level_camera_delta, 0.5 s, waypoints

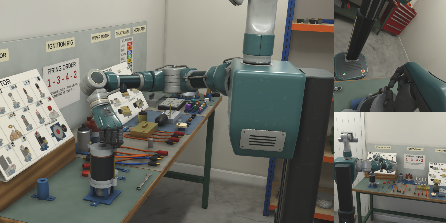R -155 475 1177, 0 100 1, 59 0 -81, 0, tips 17 34 106, 19 54 108, 7 44 63, -10 43 56, -22 42 51. Base. Camera 656, 1 28 96, 100 -4 0

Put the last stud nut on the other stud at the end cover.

R497502502500570500501t500504498i501496498m500500500r500500500l501499501 B500500500
